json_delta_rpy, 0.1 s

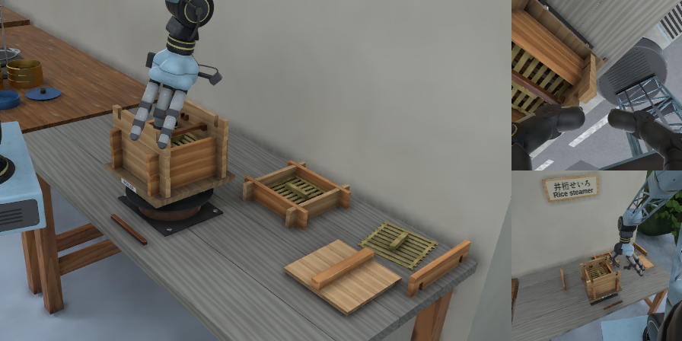R 468 59 312, -18 8 -98, -56 -83 4, 24, tips 0 -25 158, 30 124 157, 0 22 160, -30 124 157. Base. Camera 79 -1117 847, 42 78 -46, 89 -44 6

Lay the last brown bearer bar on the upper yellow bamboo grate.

{"arm": {"position": {"x": -6.9, "y": -13.5, "z": -1.7}, "rotation": {"roll": 0.8, "pitch": 0.8, "yaw": -7.2}}}
